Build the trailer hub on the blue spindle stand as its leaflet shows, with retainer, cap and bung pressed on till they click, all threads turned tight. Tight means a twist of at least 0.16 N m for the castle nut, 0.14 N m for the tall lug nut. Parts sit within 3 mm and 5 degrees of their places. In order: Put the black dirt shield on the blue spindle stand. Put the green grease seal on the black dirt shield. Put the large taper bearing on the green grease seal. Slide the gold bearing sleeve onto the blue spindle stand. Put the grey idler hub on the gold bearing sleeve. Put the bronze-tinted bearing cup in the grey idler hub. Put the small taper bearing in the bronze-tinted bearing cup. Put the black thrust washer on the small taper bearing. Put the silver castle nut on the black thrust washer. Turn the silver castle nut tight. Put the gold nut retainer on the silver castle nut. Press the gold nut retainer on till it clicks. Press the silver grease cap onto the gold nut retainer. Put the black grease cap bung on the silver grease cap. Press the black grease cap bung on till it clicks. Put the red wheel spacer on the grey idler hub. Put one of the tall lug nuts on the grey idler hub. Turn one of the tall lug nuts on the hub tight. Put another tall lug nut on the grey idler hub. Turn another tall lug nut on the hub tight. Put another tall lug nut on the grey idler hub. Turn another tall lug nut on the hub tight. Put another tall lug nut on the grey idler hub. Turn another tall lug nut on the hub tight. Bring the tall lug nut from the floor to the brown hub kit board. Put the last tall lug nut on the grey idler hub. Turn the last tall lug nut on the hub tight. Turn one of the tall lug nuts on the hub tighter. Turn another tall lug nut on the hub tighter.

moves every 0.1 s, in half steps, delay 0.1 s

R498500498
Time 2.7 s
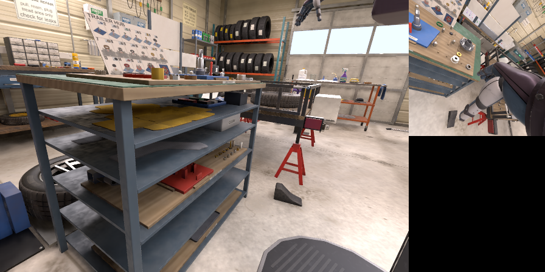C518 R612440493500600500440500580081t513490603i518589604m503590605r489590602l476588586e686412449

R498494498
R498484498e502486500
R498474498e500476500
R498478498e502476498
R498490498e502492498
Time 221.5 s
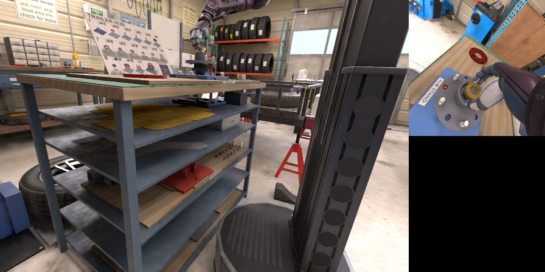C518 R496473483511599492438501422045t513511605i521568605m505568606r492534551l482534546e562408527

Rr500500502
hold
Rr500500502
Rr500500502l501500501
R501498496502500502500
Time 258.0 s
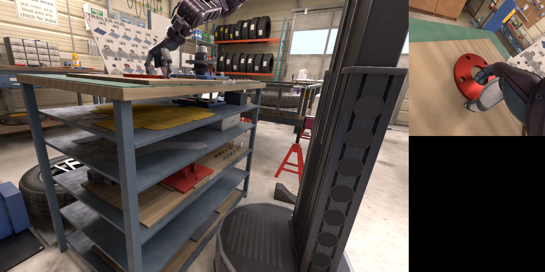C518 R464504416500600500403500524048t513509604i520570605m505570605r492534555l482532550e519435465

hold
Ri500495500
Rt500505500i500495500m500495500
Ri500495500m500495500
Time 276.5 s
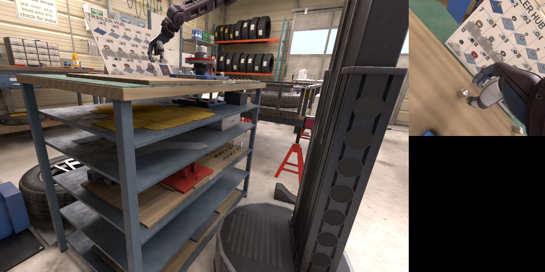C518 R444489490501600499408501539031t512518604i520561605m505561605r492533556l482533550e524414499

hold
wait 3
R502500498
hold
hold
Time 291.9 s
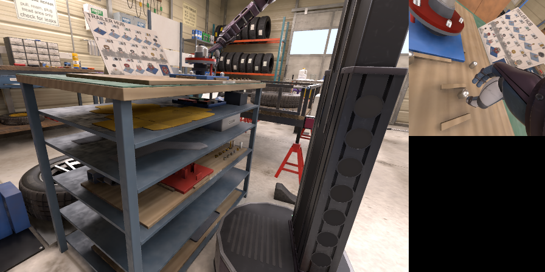C518 R510489539501600500404501471030t513518605i520560605m505560605r491534555l482533550e576401526

R501498496500500500500
hold
R498510498
R494532499500498500500
R493550496e481556473
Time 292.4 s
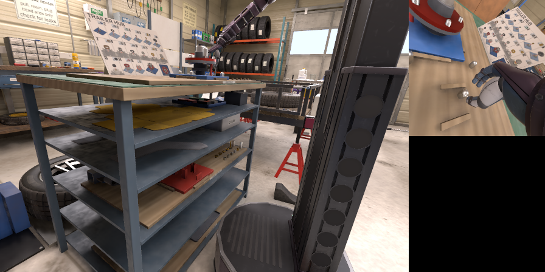C518 R510489539500600500404500471030t513518605i520560605m505560605r491534555l482533550e575401526

R495556497
R501546496
R500524498
hold
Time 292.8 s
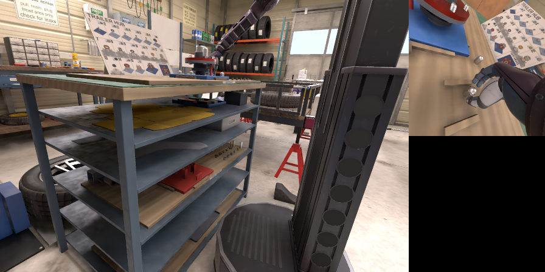C518 R509499539501600500405500470030t513518605i520560605m505560605r491534555l482533550e571411521

hold
R501498496t500506500i500495500m500495500
hold
Rt500506500i500495500m500495500
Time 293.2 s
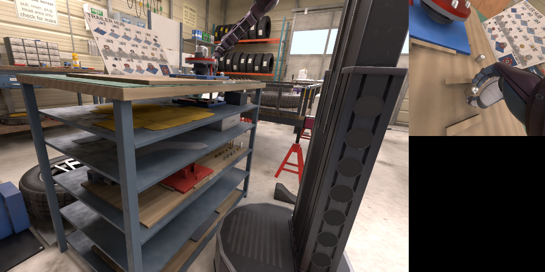C518 R509500539500600500405500470028t513519605i520559605m505559605r491534555l482533550e571412520

Rt500505500i500495500m500494500
Rt500499500i500495500m500495500
Rt500498500i500495500m500494500
Rt500505499i499499500m500498499
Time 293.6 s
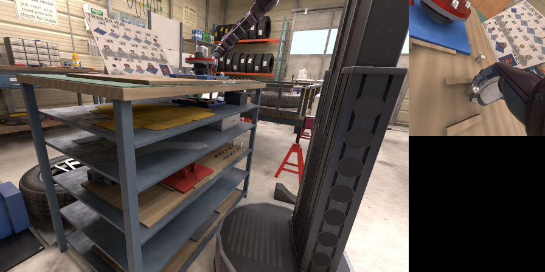C518 R509500539500600500405500470017t513523605i520553605m505553606r491534555l482533550e571412520

Rt501514496i499498499m500497498r500500499l501500498
Rt502521494i499495498m500495497r500500497
Rt502520493i499492497m500493496l501500498
Rt501518494i498490497m499491496r500500498l501500498
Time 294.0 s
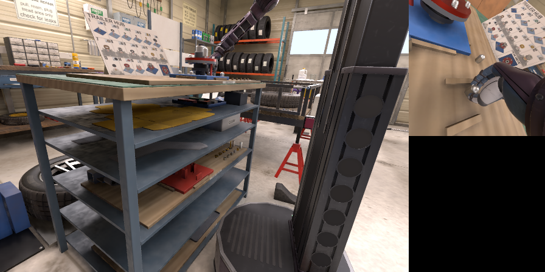C518 R509500539500600500405500470014t513526604i520553606m505552605r491534554l482533549e571412520

Rr500500498l501500498
Rt501517494r500500498l500500498
Rr500500498l500500498
hold
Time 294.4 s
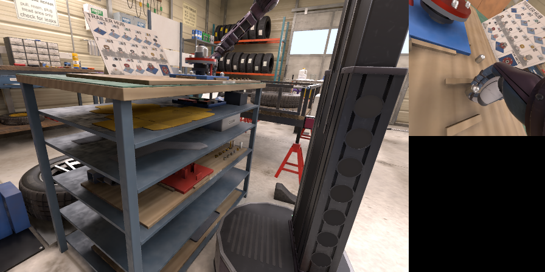C518 R509500539500600500405500470013t513526604i519553606m504552605r491534551l483533546e571412520

Rr500501498l500500498
hold
hold
Rr500501498l500501499
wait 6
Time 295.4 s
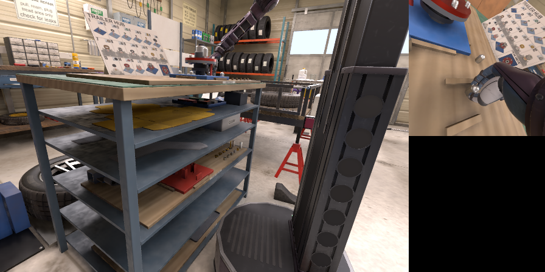C518 R509500539500600500405500470013t513526604i519553606m504551605r492535547l482534543e571412520

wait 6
Rt500513496i499492497m501494498r500501499l500501499
Rt500511497m501495498
hold
Ri499493498
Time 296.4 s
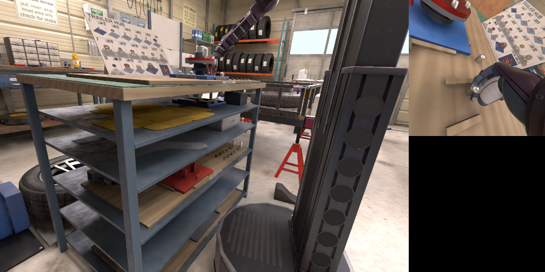C518 R509500539500600500405500470014t512526604i520552605m505552605r492536547l481535542e571412520

R500478498t500513496
R500444498
R498412489500494502500
R498394471500484502500t502515495m499493497
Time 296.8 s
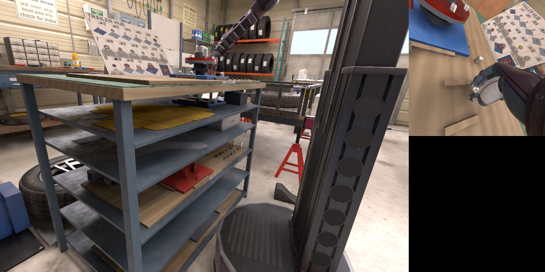C518 R509496539500600500405501470014t511525604i520552605m506552605r492536546l481535542e573409522

R497402448500474500500t502516495i499492497m499492497
R494420431500464500500t502518494i499491497m499491496
R492442423498458500500
R491454418498456500500
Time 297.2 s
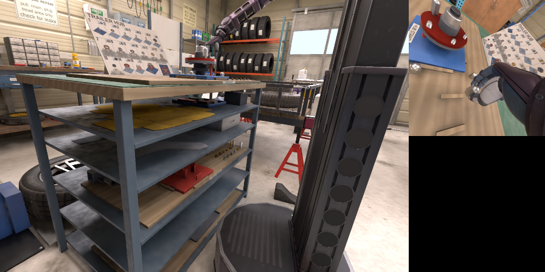C518 R508479531500600501410500457013t511526604i520552605m505552605r492536546l481535542e579396528

R489460418498456500500
R491466418500456500500
R491468420500456500500
R491468420500456500500e473492500
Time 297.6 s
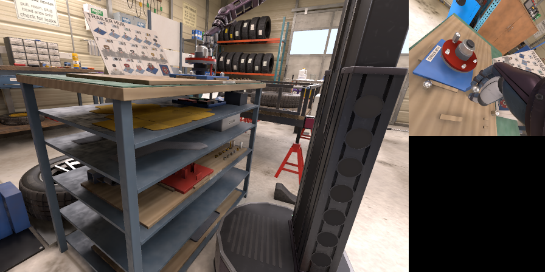C518 R506471517500600500426500433013t511526604i520552605m504552605r492536546l481535542e579394529

R491468420498456500500
R491468420500456500500
R491468418500456498500t503517495
R491468418500456498500
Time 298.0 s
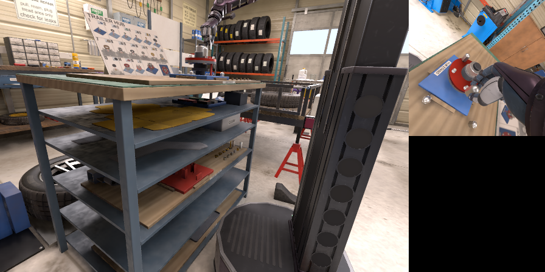C518 R504465502499600500448500414013t511526604i520552605m504552605r492536546l481535542e573393528

R491468420498458500500
R491468420498458500500
R493474421500458500500
R493480419500456500500
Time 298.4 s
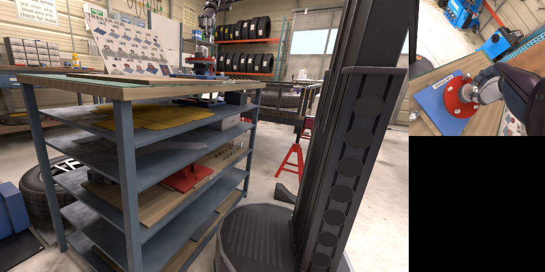C518 R503459487500600500474500403013t512526605i520552605m504551605r492536546l481535542e566393527

R494504425500458500500e442512477
R494538435500464500500e443524471
R496566454500476500500e457534470
R497576475
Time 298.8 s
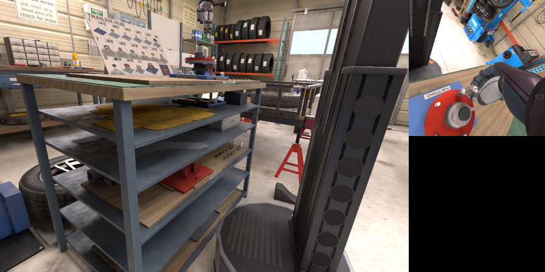C518 R501460473500600500501500400013t512526605i520552605m504551605r492536546l481535542e555396523

R502562492
hold
R504512499t503517494i498490496m501494498
hold
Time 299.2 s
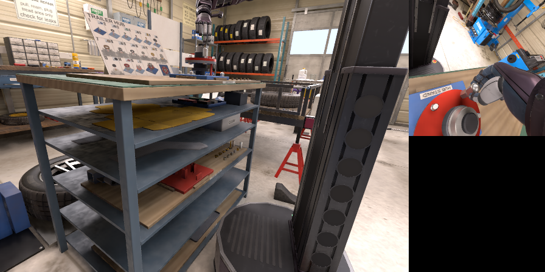C518 R501471470500600499506499400011t511527604i520552605m504549604r492536546l481535542e551402519

hold
R505504503
R507506504
R507514504503500497500
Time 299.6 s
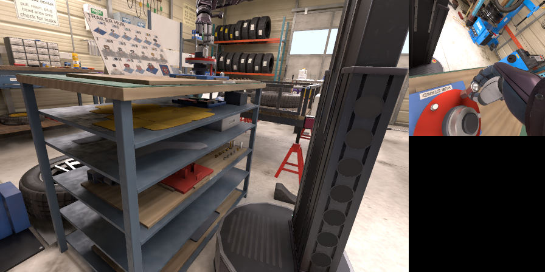C518 R501471470499600499506500400011t511527604i521552605m505550605r492536546l481535542e552402519

R505522503
R505530503t505515494
R503532503
R503532505
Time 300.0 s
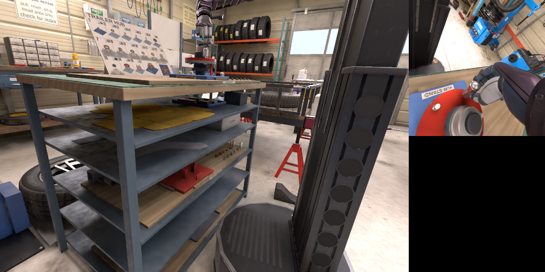C518 R501473470500600500506500400011t510528604i521552605m506550604r492536546l481535542e551403518

R503538505t504516495i498492498
R503536507t503514496i499494498m499496500
R502534509t503508498i499498500m499499503r500500501l501500501
Rm500500505r500499503l501499502
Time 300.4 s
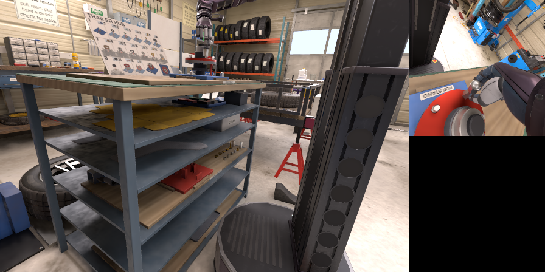C518 R501474469500600500506500400011t510525604i520550604m505548600r492536546l481535542e551404518

R501528513502502498500
Rr500499503l500499503
hold
hold
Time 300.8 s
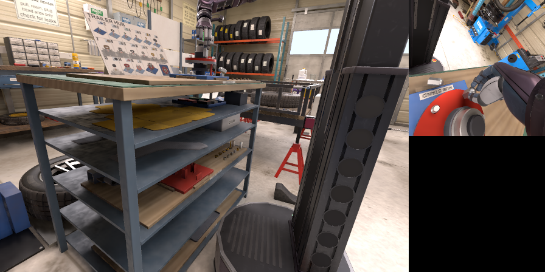C518 R501475469499600500506500400010t513526604i519549605m505547599r492535550l482534545e551404518

hold
hold
hold
hold
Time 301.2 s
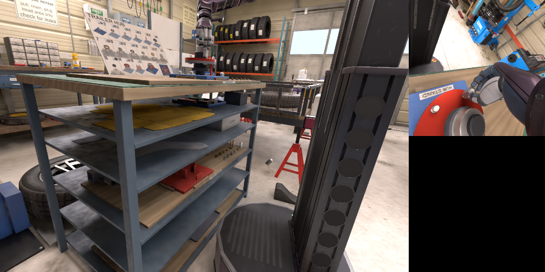C518 R501475469499600500506500400010t514526604i519549605m505547599r492535551l482534546e551404518

hold
hold
R504516511
R504506511
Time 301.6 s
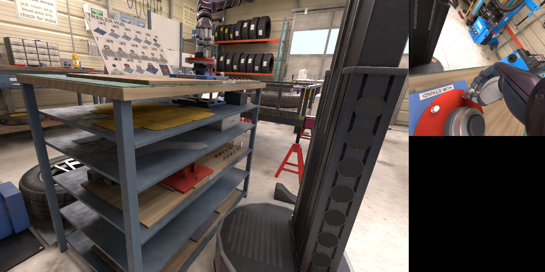C518 R501475469499600500506500400010t514526604i519549605m505547599r492535551l482534546e551404518

R502496511
R502490511t499505499
R503494507m500500502
hold
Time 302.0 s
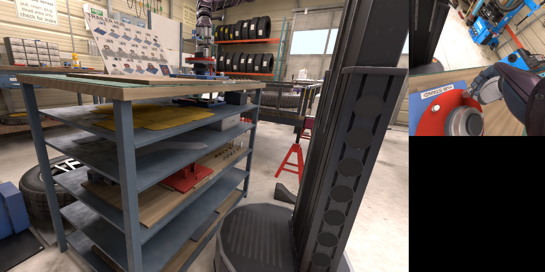C518 R501473470500600500506500400004t514533602i519549605m505549604r492535551l482534546e552403519

Rm500498499
hold
hold
hold
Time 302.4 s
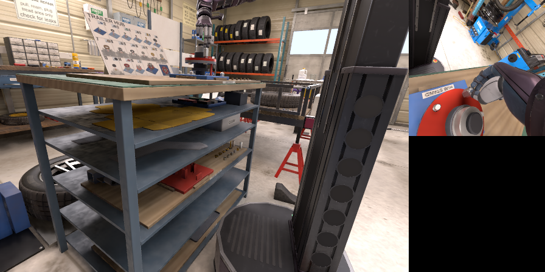C518 R501473471500600500506500400004t513533603i519549605m505550604r492535551l482534546e552403519

hold
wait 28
Rt500499500m500499500r500500501
Rt500495501i501504500m500503500r500500502l501500501
Rt500488502i501509501m500508501r500500503l501499502
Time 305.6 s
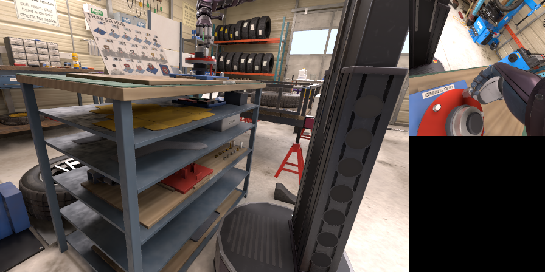C518 R501473471500600500506500400004t513532603i519549605m505550604r492535551l482534546e552403519

R502500498t500486502i501511501m500510501l501499503
Rm500508501l500499502
Rr500500502
Rl500500501
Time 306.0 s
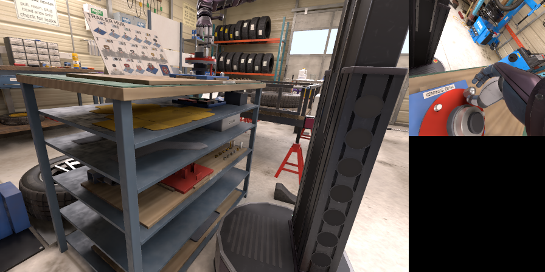C518 R502473471500600500506500400029t513519605i520560605m505560605r492534554l482532549e552403519

hold
R500492498r500499501
R500474498
R500456498e501474513
R500450498
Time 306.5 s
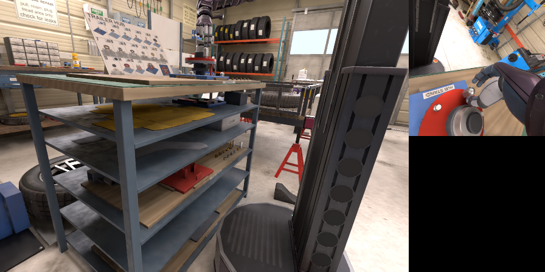C518 R501471471500600500506500400030t513518605i520561605m505561605r492534556l482532550e552402519

R500458498
R501476496
hold
hold
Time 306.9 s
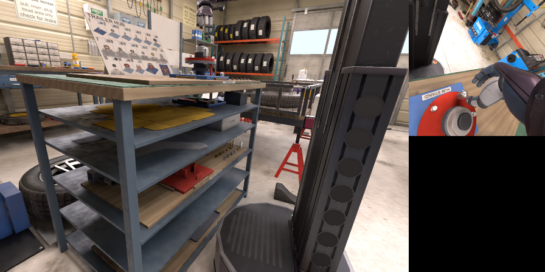C518 R501463471500600501506501400030t513518605i520561605m505561605r492533556l482532550e553398521

R500500498
hold
R501508496510500500500
R500518492524500501500
R499524487533500501500
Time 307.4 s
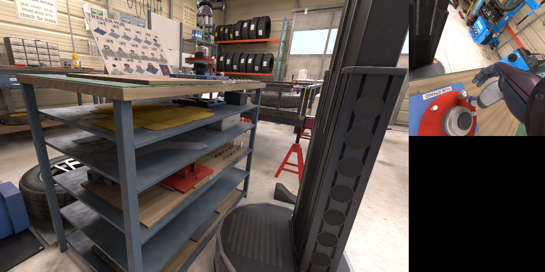C518 R501464471500600504506504400030t513518605i520561605m505561605r492533556l482532550e552398521

R499526487536500502500
R499526487536500504500
R498530489536500504500
R498532491528500504500
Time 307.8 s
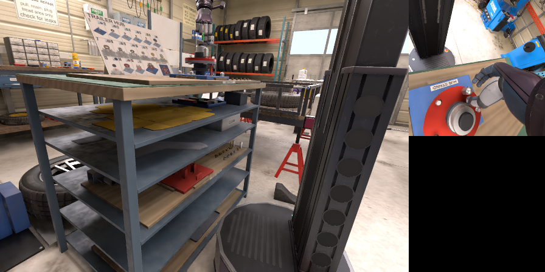C518 R501470470499596527505527404031t513518605i520561605m505561605r492533556l482532550e547397518

R499536494518500502500
R501536496
R503536497
R503526497
